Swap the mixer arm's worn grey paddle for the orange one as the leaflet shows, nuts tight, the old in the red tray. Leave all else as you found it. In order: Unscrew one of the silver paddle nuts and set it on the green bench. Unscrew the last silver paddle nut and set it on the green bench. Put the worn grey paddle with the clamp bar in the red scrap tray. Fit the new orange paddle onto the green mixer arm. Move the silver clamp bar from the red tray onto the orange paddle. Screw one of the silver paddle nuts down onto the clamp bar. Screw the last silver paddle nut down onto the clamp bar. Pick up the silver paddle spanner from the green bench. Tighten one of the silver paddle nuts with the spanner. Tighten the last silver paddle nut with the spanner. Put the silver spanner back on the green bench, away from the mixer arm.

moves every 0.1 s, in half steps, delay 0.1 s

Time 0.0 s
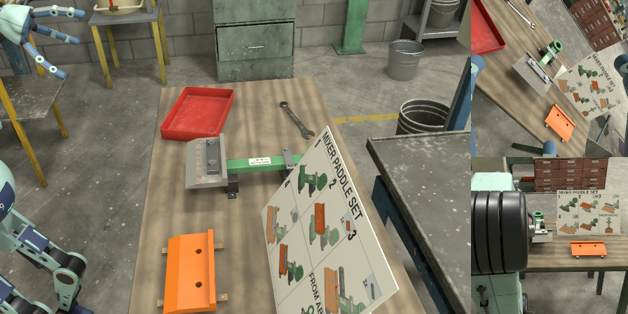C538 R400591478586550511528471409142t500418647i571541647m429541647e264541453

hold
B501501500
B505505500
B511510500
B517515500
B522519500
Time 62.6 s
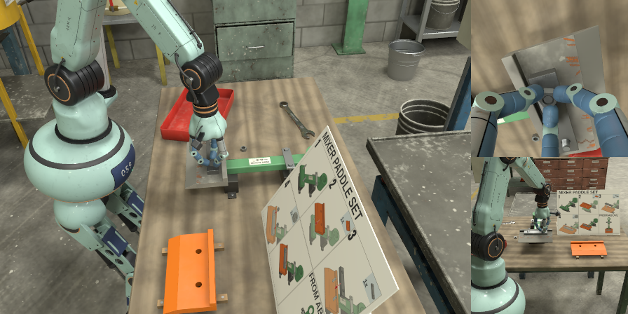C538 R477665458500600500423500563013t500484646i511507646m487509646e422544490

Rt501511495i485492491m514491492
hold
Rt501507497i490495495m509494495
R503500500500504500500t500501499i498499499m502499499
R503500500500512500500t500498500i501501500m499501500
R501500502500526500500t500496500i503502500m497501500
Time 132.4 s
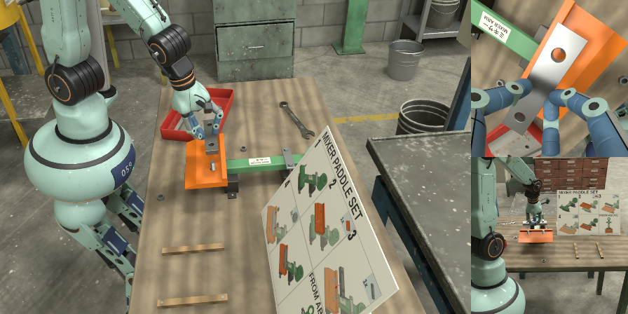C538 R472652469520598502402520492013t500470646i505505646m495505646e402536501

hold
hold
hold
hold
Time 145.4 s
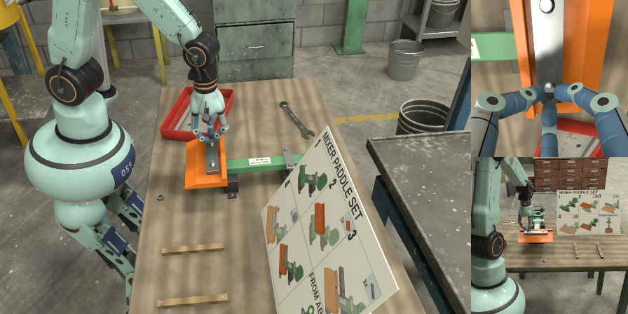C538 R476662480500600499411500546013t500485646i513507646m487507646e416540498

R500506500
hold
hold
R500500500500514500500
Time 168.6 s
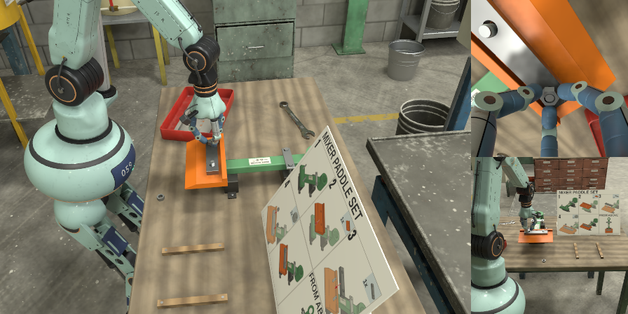C538 R476664480500600500458500591019t500483647i516509646m484509646e417540498

Rt500501500i496498500m504498500
Rt500503499i497499499m502499499
Rt500508496i491495495m508495496
Rt500513494i486492491m514492492
Rt500514493i484491490m516491491
R500502500500504500500m515491491
R500502500500516500500
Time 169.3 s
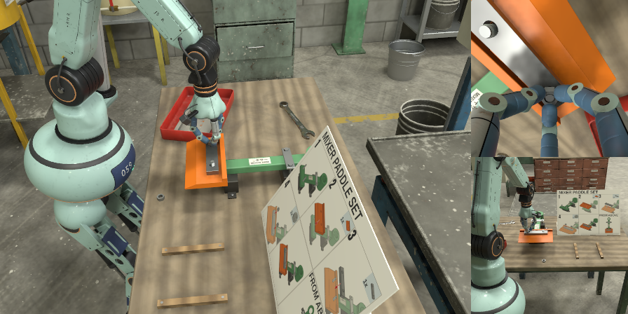C538 R476664480500600500459500591013t500486646i512507646m487508646e417540498

R498502501500534500500
R498502501501564502500
R500502500501590502500
R500502500501602502500
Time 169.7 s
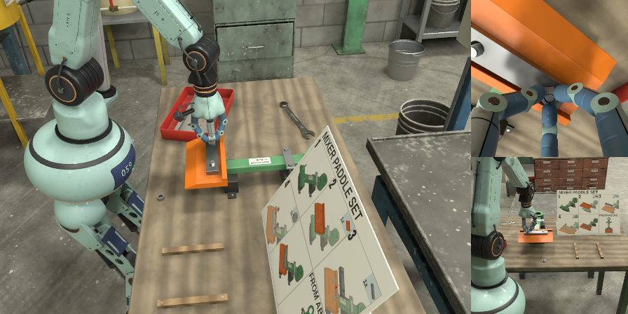C538 R476664480500600500492500600012t500486646i512507646m487507646e417540498

R500502500500606500500
R500502500500604500500t500510495i489493494m510493494
R500502500501608502500t500505497i494496497m505496497
R500502500501608502500t500505498i495497498m504497498
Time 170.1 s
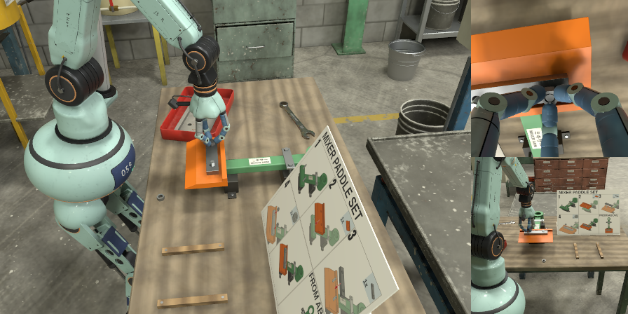C538 R476664480500600500565500576012t500486646i512507646m488507645e417540498

R500502500501604502500
R500502500500606500500i494497497m504496498
R500504500500606500500
R500502500500606500500
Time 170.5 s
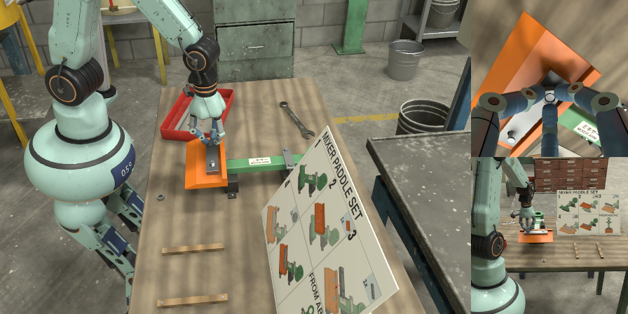C538 R476664480500600500600500509013t500486647i513507646m487508646e417540498

R500502500501608502500
R500504500503608500500
R502502499502606499500
R500502500500604500500
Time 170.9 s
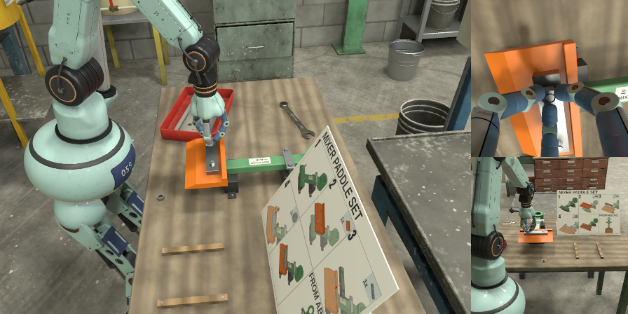C538 R476664480500600501576500435013t500486647i513507646m487508646e417540498

R500504500500604500500
R500502500501604502500
R499502498501606502500
R499504498500606500500
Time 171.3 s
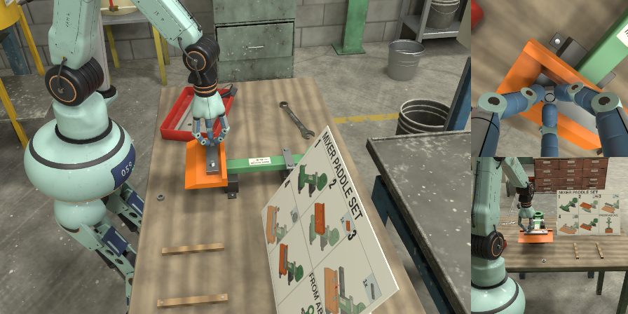C538 R476664480500600500508500400013t500486647i513507646m487508646e417540498

R500502500500604500500t500506497i494498497m503496498
R500502500500604500500
R499504498500604500500
R499502498501604502500
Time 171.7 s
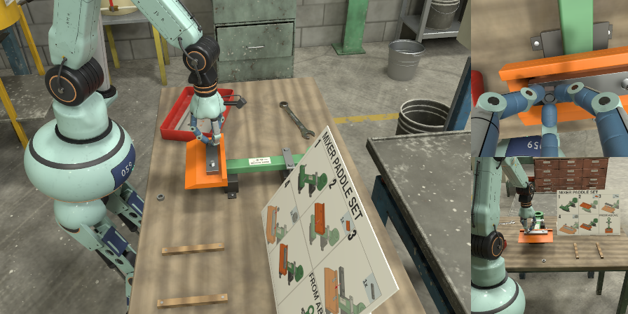C538 R476664480500600500435500424013t500485647i513507646m487507646e417540498

R500502500501604502500
R500502500500604500500
R498502501500596500500
R498502501500562500500
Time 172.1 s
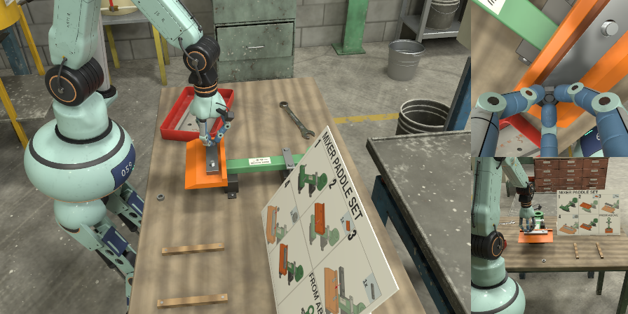C538 R476664480500600500400500491013t500485647i513507646m487507646e417540498

hold
hold
R500502500500500500500
hold
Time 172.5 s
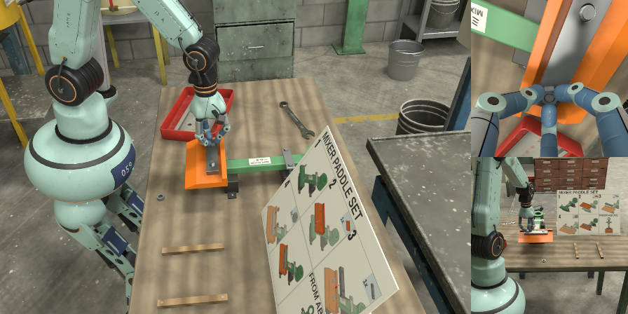C538 R476664480500600500400500509013t500485647i513507646m487507646e417540498

Rt500505498i496498499m503497499
R500502500500496500500t500502499i499499499m501499499
R498502501500490500500t500499500i501500500m499501500
R498502501500478500500t500497500i503502500m497502500
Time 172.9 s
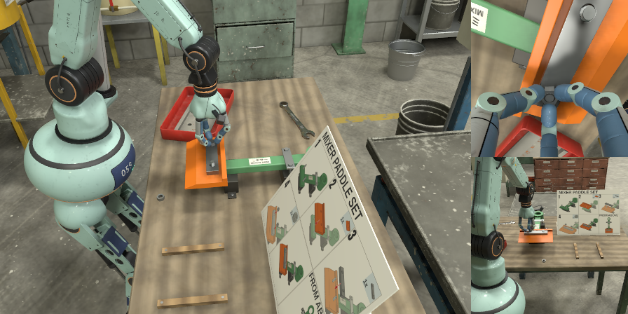C538 R476664480500600500400500507015t500484647i514507646m486507646e417540498

R500502500500464500500t500495500i504503500m495503500
R500502500500436500500t500493499i506504500m495503500
R500500500500410500500t500495500i504502501m497502501
R500500500500400500500
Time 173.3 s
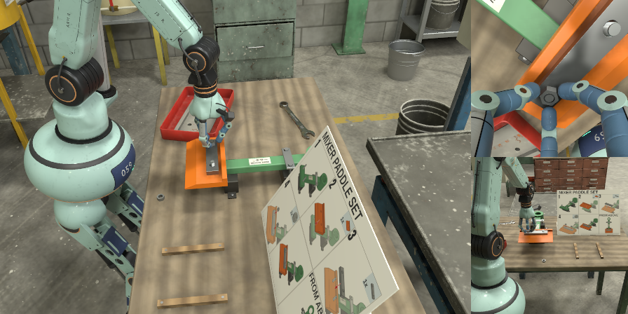C538 R476664480500600500404500471026t500478646i518510646m482510646e417540498

R502500499499396498500
R500500500499394498500
R500500500500396500500
R500500500500398500500i500501500
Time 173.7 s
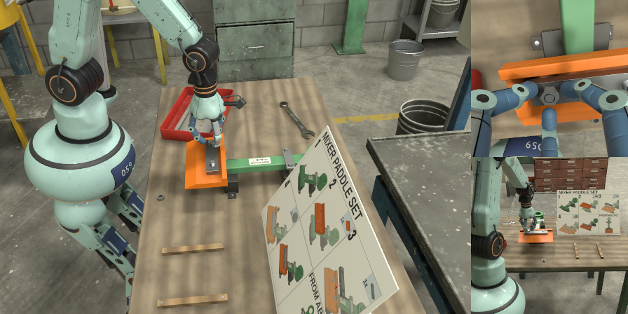C538 R476664480500600500452500412029t500477647i520511647m481511647e417540498

R500500500499396498500
R500500500499394498500t500501500
R500500500500396500500
R500500500500396500500
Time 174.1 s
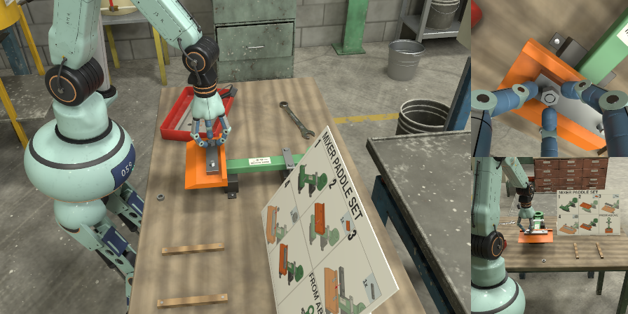C538 R476664480501600500528500404029t500477647i519512647m481511647e417540498

R500500500500396500500
R500500500500396500500
R500500500499396498500
R500500500499396498500
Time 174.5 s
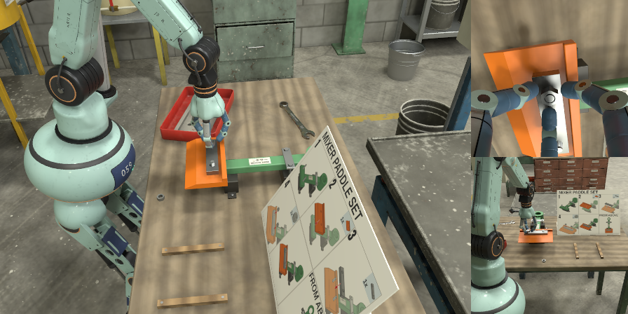C538 R476664480500600501588500452028t500478647i519512647m481511647e417540498

R500500500498398501500
R502500499498396501500
R500500500500396500500
R500500500500396500500
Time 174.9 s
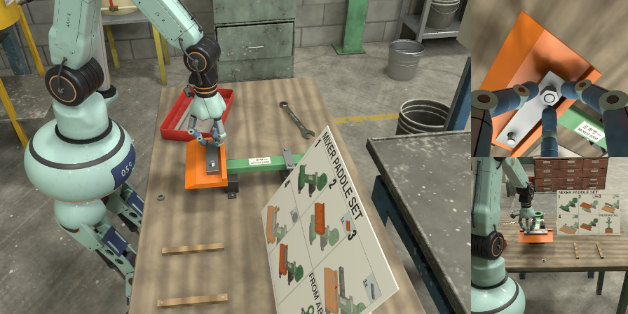C538 R476664480500600500596500527028t500478647i519512647m481511647e418541498

R500500500499396498500
R500500500499396498500
R500500500500396500500
R500500500500394500500
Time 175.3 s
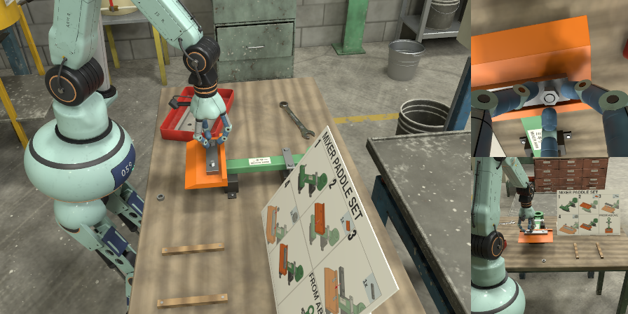C538 R476664480500600500541500591028t500478647i519512647m481511647e418541498

R500500500499398498500
R500500500499396498500
R498500501498404501500
R500500500498442501500
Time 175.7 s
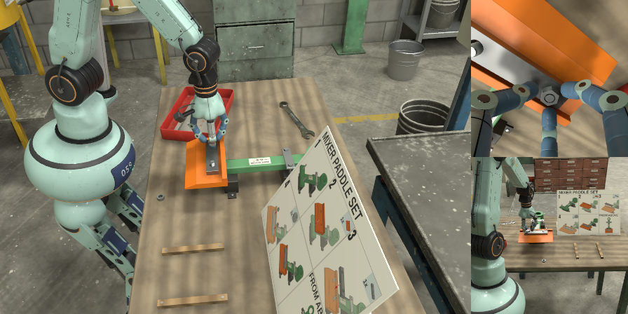C538 R476664480500600500467500594028t500478647i519512647m481511647e418541498

R500500500500478500500
hold
hold
R500500500500500500500t500505500i496497500m504498500
hold
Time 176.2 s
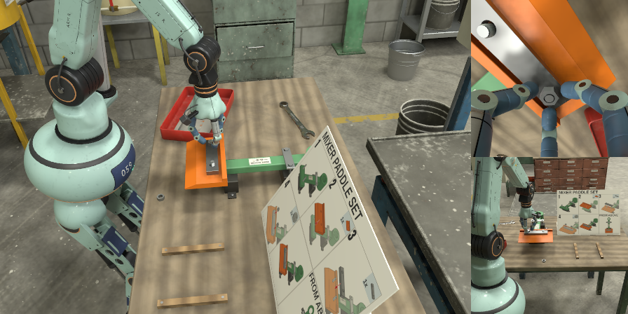C538 R476664480499600500458500591028t500478647i519512647m481511647e418541498

Rt500505500i495497500m505498500
Rt500505500i495497500m505498500
Rt500505500i495497500m505497500
Rt500500499i495497500m501499500
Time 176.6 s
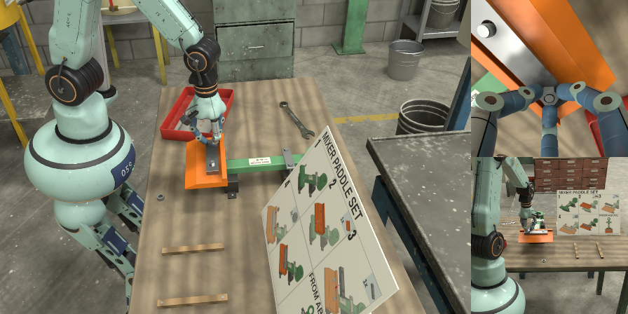C538 R476664480499600500458500591017t500484647i515508647m486509647e418541498

Rt500509496i489494494m511493494
Rt500517490i479488485m521488485
R500502500500502500500t500519490i478488484m522487485
R500500500500516500500t500517491i480489486m520488486
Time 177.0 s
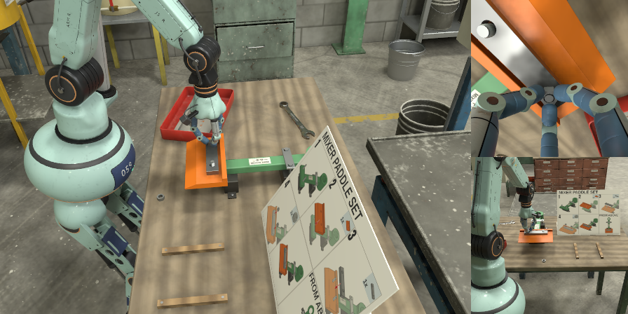C538 R476664480499600500458500591012t500486646i512507646m488507646e418541498

R500500500500534500500t500517491i479488486m521488486
R500504500500566500500t500515492i481489487m519489488
R502506499500594500500t500512493i482490487m519490487
R502506499501606502500i481489487m520489487
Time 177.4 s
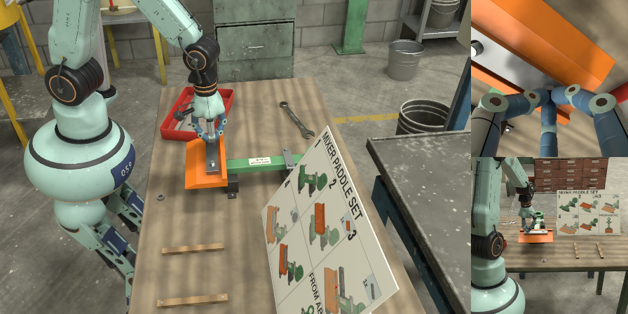C538 R476664480500600500493500600005t500491644i509505645m490505645e417540498

R502506499501608502500t500513492i480488486m521489486
R500506497500608500500t500514492i479488485m522488485
R499506498500610500500t500515491i478487484m522488484
R499506498501610502500i477487483m523487483
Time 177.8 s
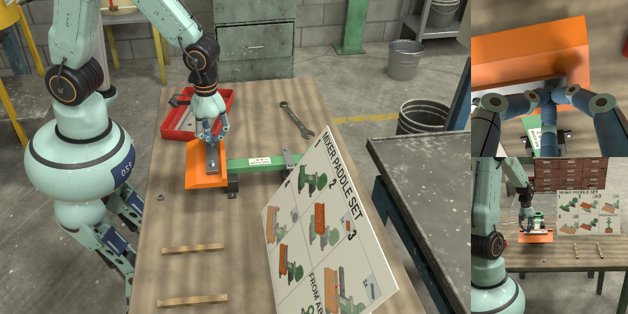C538 R476664480500600500574500568005t500491644i509505645m490505645e417540498

R499506498501610502500t500516490i477486482m524487482
R499506498501610502500
R499506498501612502500
R499506498501608502500
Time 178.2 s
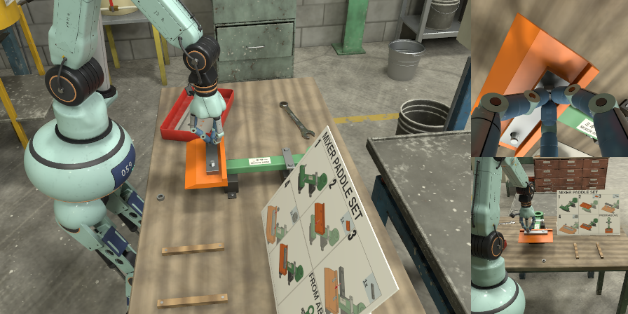C538 R476664480500600500600500492005t500490644i510505645m490505645e417540498

R499506498501610502500
R497506500500608500500
R497506500500608500500
R497506500503608500500
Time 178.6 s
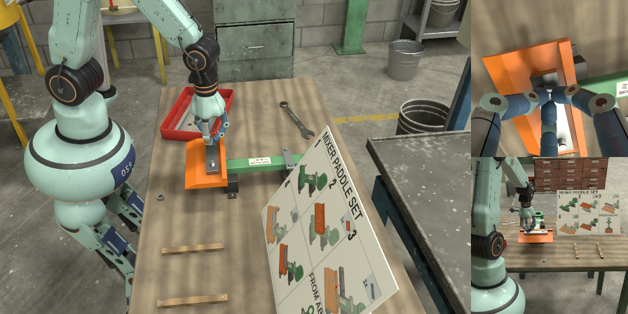C538 R476664480500600500571499430005t500490644i510505645m490505645e417540498

R497506500503612500500
R498506501501610502500
R498506501501604502500
R498506501500580500500
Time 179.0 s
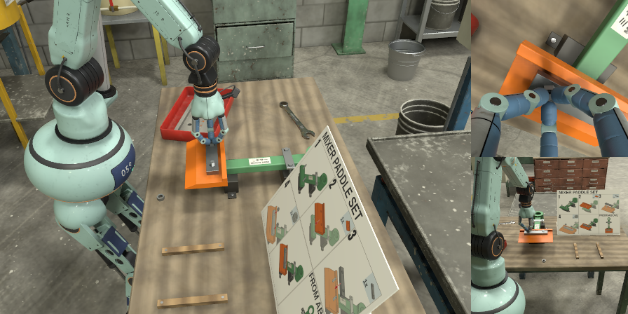C538 R476664480500600500489500401005t500490644i510505645m490505645e417540498

R498506501500556500500
R498506501500544500500
R498506501501542502500
R498506501503542500500
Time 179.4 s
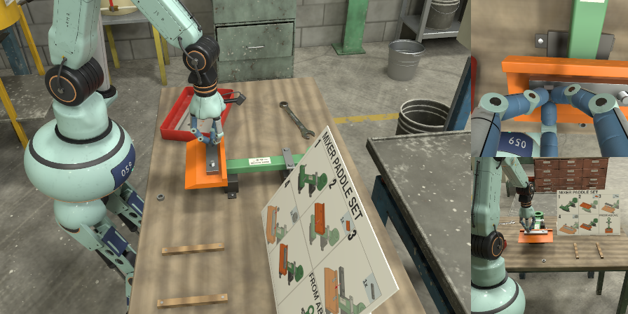C538 R476664480500600499454500411005t500490644i510505645m490505645e417540498

R498506501502542499500
R498506501500542500500
R501506502500540500500
R501506502500530500500
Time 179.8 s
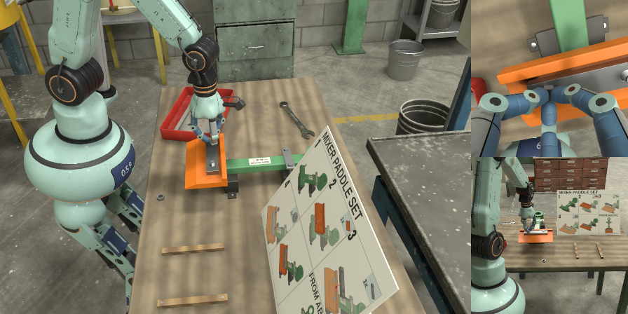C538 R476664480500600500432500427005t500490644i510505645m490505645e417540498

R501506502500520500500
R501506502501516502500
R500506500501516502500
R500500500500498500500
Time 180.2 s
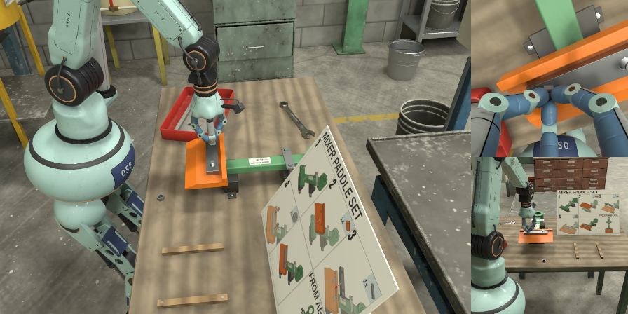C538 R476664480500600500421500438005t500490644i510505645m490505645e417540498

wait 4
Ri477487482
Rt500509494i485492489m515492489
Rt500495500i501501498m500501498
Rt500486503i511507502m490507502
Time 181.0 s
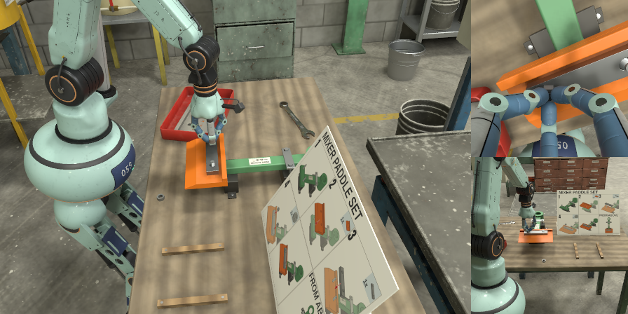C538 R476664480500600499423500436005t500490644i510505645m490505645e417540498

Rt500484503i513508502m488508502
Rt500486503m489507503
Rt500495500i505503501m495503501
Rt500500499
